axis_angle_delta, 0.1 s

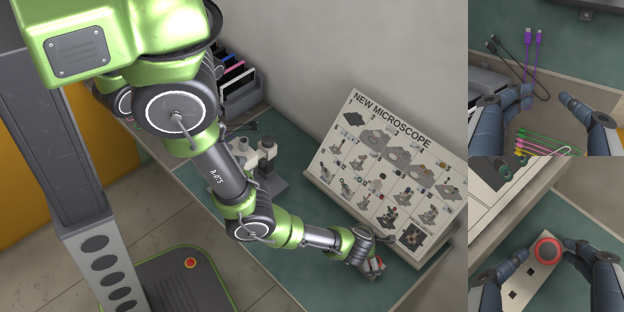R 561 -342 775, 38 -23 -90, -51 -86 0, 51, tips 0 -35 145, 12 34 147, -12 34 147. L 340 314 826, 17 7 -98, -91 -37 -18, 38, tips 0 28 146, 12 -27 146, -12 -27 147. Base. Camera -59 -692 1991, 28 56 -78, 89 -45 0

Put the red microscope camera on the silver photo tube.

right position: 0.0 0.0 -0.4; gripper: 5.1; thumb: 0.0 0.1 0.0; index: 0.0 0.0 0.0; middle: 0.0 0.0 0.0
left position: 0.0 0.0 0.0; gripper: 3.8; thumb: 0.0 0.0 0.0; index: 0.0 0.0 0.0; middle: 0.0 0.0 0.0
